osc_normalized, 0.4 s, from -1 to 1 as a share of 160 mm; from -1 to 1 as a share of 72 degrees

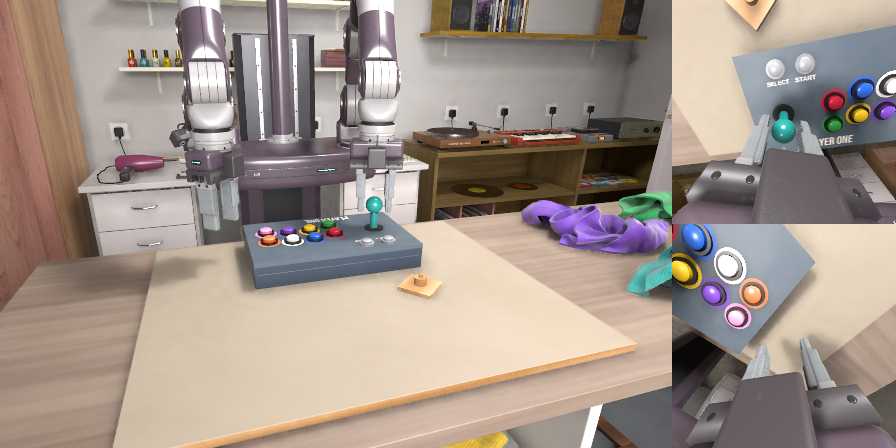R 396 -186 105, 0 0 -100, 79 -62 0, 45. L 404 97 107, -1 0 -100, -34 -94 0, 41. Base. Camera 1133 -192 353, -90 26 -34, 28 96 0

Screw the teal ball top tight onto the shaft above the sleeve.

[0.000, 0.000, 0.000, 0.000, 0.000, 0.000, 0.05, 0.000, -0.001, 0.003, 0.009, -0.003, 0.652, 0.14, 0.000, 0.000, 0.000]
